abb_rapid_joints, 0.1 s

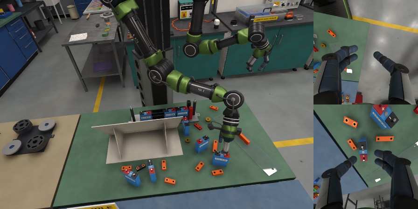R joints -30 24 67 -38 -80 -105, 592 -7 150, -1 0 -100, -74 67 1, 41, tips 0 -30 145, 12 28 146, -12 29 146. L joints 34 -12 130 -23 -85 -147, 336 447 264, 0 0 -100, 30 95 0, 37, tips 0 27 145, 12 -27 147, -12 -27 147. Torso joints 813. Base. Camera 876 -440 859, -67 29 -69, 46 88 -7
T_ROB_R: MoveAbsJ [-29.6,23.7,67.4,-38.1,-79.5,-105.3], vmax, fine, tool0;
T_ROB_R: g_MoveTo 41.0;
T_ROB_R: Set_thumb [0.0,-29.7,145.4];
T_ROB_R: Set_index [11.5,28.1,146.4];
T_ROB_R: Set_middle [-11.5,28.7,146.2];
T_ROB_L: MoveAbsJ [34.3,-11.7,129.9,-23.3,-85.1,-146.7], vmax, fine, tool0;
T_ROB_L: g_MoveTo 36.7;
T_ROB_L: Set_thumb [0.0,27.2,145.0];
T_ROB_L: Set_index [11.5,-26.7,146.8];
T_ROB_L: Set_middle [-11.5,-26.5,146.7];
Set_torso [812.7];
Set_base [0.0,0.0,0.0];

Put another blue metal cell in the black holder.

T_ROB_R: MoveAbsJ [-29.2,25.7,61.6,-38.9,-76.1,-102.6], vmax, fine, tool0;
T_ROB_R: g_MoveTo 40.8;
T_ROB_R: Set_thumb [0.0,-29.0,145.6];
T_ROB_R: Set_index [11.5,28.0,146.4];
T_ROB_R: Set_middle [-11.5,28.9,146.2];
T_ROB_L: MoveAbsJ [34.3,-11.8,130.0,-23.2,-85.1,-146.8], vmax, fine, tool0;
T_ROB_L: g_MoveTo 36.9;
T_ROB_L: Set_thumb [0.0,27.3,145.0];
T_ROB_L: Set_index [11.5,-27.1,146.7];
T_ROB_L: Set_middle [-11.5,-26.3,146.7];
Set_base [0.1,0.0,0.0];
